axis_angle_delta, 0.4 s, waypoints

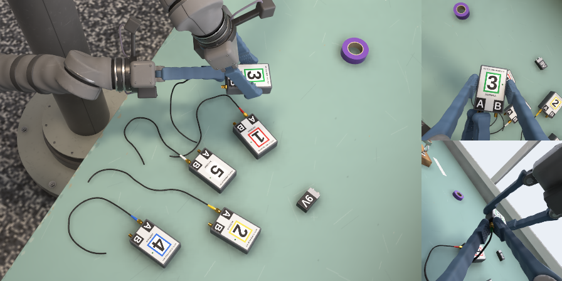R 541 76 168, 63 77 -8, 48 -30 83, 7. L 592 112 174, 27 33 -91, 77 -64 0, 53. Camera 952 -343 1081, -31 31 -90, 69 72 1

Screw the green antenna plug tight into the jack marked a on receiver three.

right position: 0.0 0.0 0.0; rotation: 0.63 0.77 -0.08 55.5; gripper: 0.7
left position: 0.0 0.0 0.0; gripper: 4.4
